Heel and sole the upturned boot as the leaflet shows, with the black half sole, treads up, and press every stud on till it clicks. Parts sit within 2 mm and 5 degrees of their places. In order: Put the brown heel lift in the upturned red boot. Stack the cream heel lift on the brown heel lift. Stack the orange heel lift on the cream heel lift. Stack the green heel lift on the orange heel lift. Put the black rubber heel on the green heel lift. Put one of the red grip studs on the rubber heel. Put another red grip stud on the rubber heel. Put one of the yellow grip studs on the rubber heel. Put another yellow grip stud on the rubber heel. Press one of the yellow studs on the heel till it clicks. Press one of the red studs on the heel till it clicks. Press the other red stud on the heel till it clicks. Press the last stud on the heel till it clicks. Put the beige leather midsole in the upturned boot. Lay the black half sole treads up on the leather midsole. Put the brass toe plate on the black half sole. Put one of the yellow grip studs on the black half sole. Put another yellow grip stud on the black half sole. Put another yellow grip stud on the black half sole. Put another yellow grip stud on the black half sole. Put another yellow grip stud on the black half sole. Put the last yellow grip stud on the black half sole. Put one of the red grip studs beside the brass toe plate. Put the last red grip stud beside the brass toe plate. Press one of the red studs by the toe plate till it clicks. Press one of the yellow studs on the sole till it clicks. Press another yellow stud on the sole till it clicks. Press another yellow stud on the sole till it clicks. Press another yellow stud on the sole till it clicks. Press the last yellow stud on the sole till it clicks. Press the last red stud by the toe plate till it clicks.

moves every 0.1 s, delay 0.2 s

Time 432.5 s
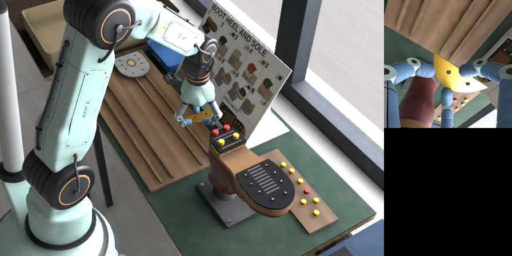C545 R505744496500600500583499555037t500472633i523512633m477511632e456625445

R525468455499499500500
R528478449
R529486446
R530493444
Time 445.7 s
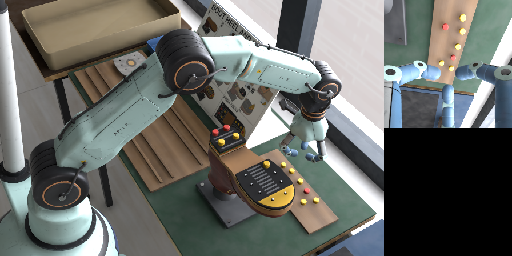C545 R575750467499600499598501521025t500479632i518510633m482510632e496652445

R506543505501488499500
R502530502501495499500
R500516500500498499500
hold
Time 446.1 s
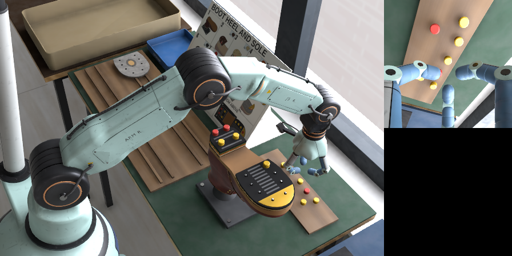C545 R579770471499600500591501541025t500479632i518510633m482510632e505666449

hold
hold
R500512499
R499524499501500499500
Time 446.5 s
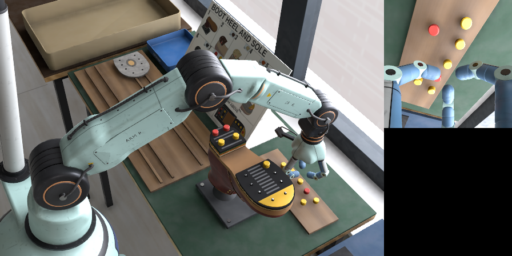C545 R579773471500600499591501542025t500479632i518510633m482510632e506668450

R499526500
R500521500
R500513500
hold
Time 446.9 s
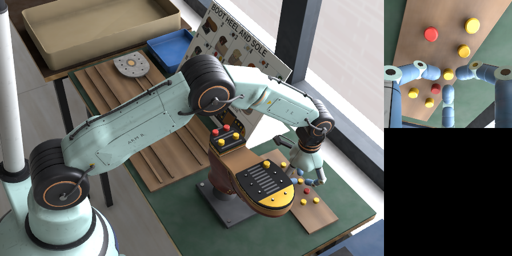C545 R579782471500600500591500542025t500479632i518510633m482510632e508671450

hold
Rt500504501i496498501m504498501
hold
Rt500504500i496498500
Rt500504500i496497500m504497500
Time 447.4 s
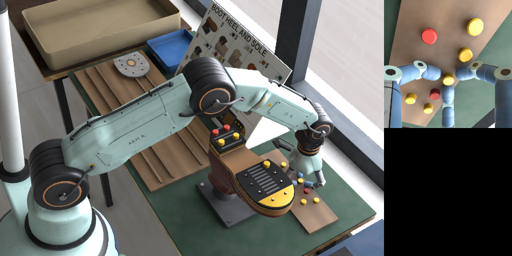C545 R579783471501600500591499542025t500480632i518510632m482510632e509673450

Ri496497500m504497500
Rt500503500i496498500m504497500
Rt500500499i498499499m502499499
Rt500502498i495498496m505498496
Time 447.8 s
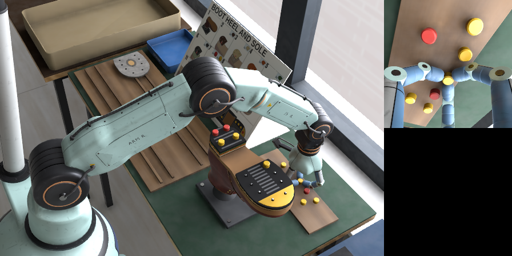C545 R579783471501600500591499542014t500485632i513507633m487507633e509673450

Rt500505496i492496494m508496494
hold
Ri493496495
hold
